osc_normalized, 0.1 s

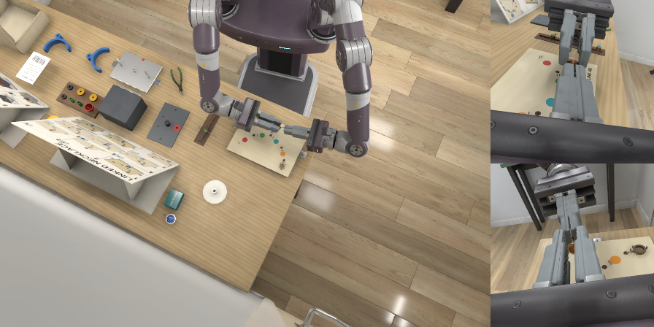R 455 123 905, 5 98 -18, 100 -6 -3, 12. L 455 162 892, -1 -99 -14, -100 2 0, 0. Base. Camera 955 234 2109, -28 -14 -95, -28 96 -5

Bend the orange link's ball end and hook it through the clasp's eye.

[0.000, 0.000, 0.000, 0.000, 0.000, 0.000, 1.00, 0.001, -0.005, -0.001, -0.007, 0.007, -0.001, 0.63, 0.000, 0.000, 0.000]
